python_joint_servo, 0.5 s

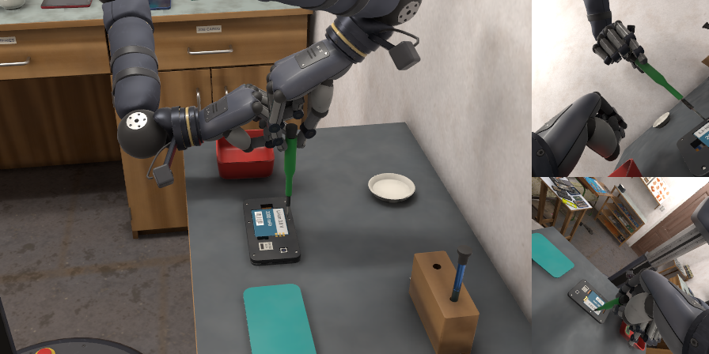R joints 74 6 -104 49 110 -103 -156, 488 -79 1020, -10 8 -99, -95 -31 7, 1, tips 14 38 124, 17 62 125, 7 45 63, -10 43 56, -22 42 51. L joints 20 12 -85 74 -77 -87 106, 482 34 961, 84 22 -49, -51 4 -86, 0, tips 21 -44 81, 17 -48 124, 6 -44 74, -10 -40 66, -23 -38 60. Torso joints 920. Base. Camera 509 -868 1489, -6 83 -56, 100 7 -1
right.servo_j([1.290, 0.098, -1.810, 0.852, 1.921, -1.797, -2.728])
right.gripper.move(0.001)
right.move_thumb(0.014, 0.038, 0.124)
right.move_index(0.017, 0.062, 0.125)
right.move_middle(0.007, 0.045, 0.063)
right.move_ring(-0.010, 0.043, 0.056)
right.move_little(-0.022, 0.042, 0.051)
left.servo_j([0.341, 0.211, -1.475, 1.297, -1.335, -1.513, 1.851])
left.gripper.move(0.000)
left.move_thumb(0.021, -0.044, 0.081)
left.move_index(0.017, -0.048, 0.124)
left.move_middle(0.006, -0.044, 0.074)
left.move_ring(-0.010, -0.040, 0.066)
left.move_little(-0.023, -0.038, 0.060)
torso.move(0.920)
base.move(0.000, 0.000, 0.000)

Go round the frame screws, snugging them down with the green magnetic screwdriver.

right.gripper.move(0.000)
right.move_thumb(0.020, 0.060, 0.115)
right.move_index(0.019, 0.040, 0.116)
right.move_middle(0.007, 0.045, 0.062)
right.move_ring(-0.011, 0.042, 0.056)
left.move_index(0.017, -0.048, 0.125)
left.move_middle(0.006, -0.044, 0.075)
